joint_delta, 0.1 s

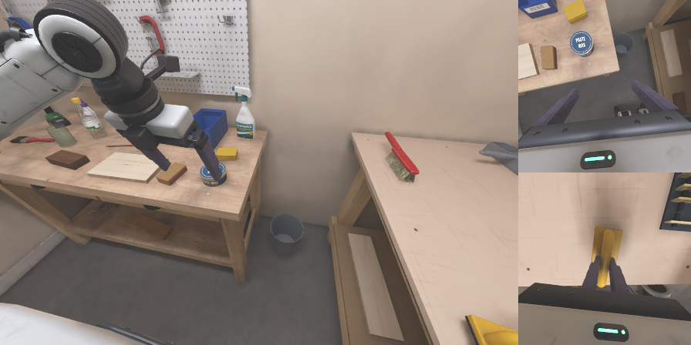R joints 76 100 -71 129 95 -93 125, 287 -417 996, 0 0 -100, -100 9 0, 21. L joints 93 63 -63 126 93 -105 62, 407 261 1119, 31 0 -95, 0 -100 0, 128. Torso joints 401. Base. Head 15 41. Camera 151 22 1378, 73 20 -65, 27 -96 0

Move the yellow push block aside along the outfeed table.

R534501432503473525499494 L498501500501499502500500 T501 B500500500
